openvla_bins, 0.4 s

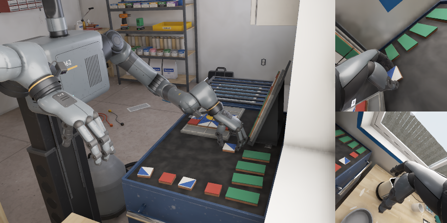R -180 78 637, 7 90 42, 89 13 -43, 96, tips 17 -13 122, 29 106 123, 6 107 125, -18 107 121. L 233 125 1070, 9 90 42, -92 -9 39, 41, tips 17 -16 124, 26 -73 125, 6 -74 125, -13 -40 66. Base. Camera 597, -7 -90 -42

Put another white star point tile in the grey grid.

128 128 128 128 128 128 255 128 128 128 128 128 128 128 128 128 128 128 128 126 119 124 128 128 128 67 128 127 128 127 130 128 128 131 128 128 128 126 128 128 128
